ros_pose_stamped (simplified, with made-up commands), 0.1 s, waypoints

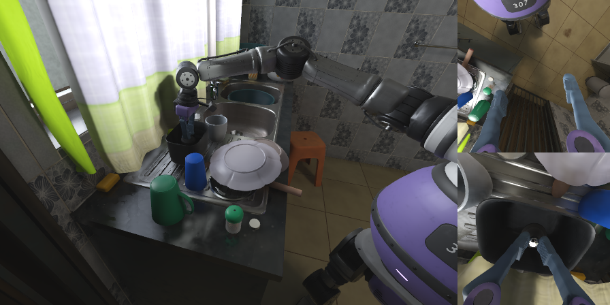R 482 -693 103, 5 -5 -100, 72 69 0, 16. L 377 -8 355, 0 0 -100, 0 100 0, 100. Camera 693 -64 510, -42 -68 -60, -87 50 4
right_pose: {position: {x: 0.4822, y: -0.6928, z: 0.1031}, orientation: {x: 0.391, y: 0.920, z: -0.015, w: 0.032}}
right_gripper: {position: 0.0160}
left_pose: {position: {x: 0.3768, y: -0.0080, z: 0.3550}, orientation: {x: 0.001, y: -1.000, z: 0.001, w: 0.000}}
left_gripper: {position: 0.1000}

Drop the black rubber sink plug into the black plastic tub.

right_pose: {position: {x: 0.4821, y: -0.6929, z: 0.0824}, orientation: {x: 0.391, y: 0.920, z: -0.014, w: 0.034}}
right_gripper: {position: 0.0107}
left_pose: {position: {x: 0.3768, y: -0.0079, z: 0.3550}, orientation: {x: 0.001, y: -1.000, z: 0.001, w: 0.000}}
